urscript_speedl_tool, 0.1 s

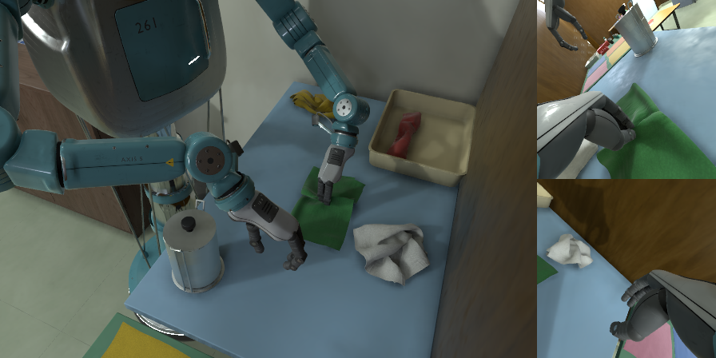R 10 589 424, 0 100 0, 91 0 -42, 41, tips 15 19 124, 21 75 125, 4 75 125. L 143 755 716, -1 100 -3, 35 3 94, 0, tips 15 -43 122, 19 -56 124, 5 -56 124. Base. Camera 1582, 0 70 72, 100 0 0

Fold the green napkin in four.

speedl(in_tool([0.000, 0.000, 0.000, 0.00, 0.00, 0.00]), a=5) # right
rq_move(146) # right
set_thumb([0.000, 0.000, 0.000]) # right
set_index([0.000, 0.000, 0.000]) # right
set_middle([0.000, 0.000, 0.000]) # right
speedl(in_tool([0.003, -0.004, -0.052, 0.00, 0.00, 0.00]), a=5) # left
rq_move(255) # left
set_thumb([0.000, 0.000, 0.000]) # left
set_index([0.000, 0.000, 0.000]) # left
set_middle([0.000, 0.000, 0.000]) # left
set_base([0.000, 0.000, 0.00])
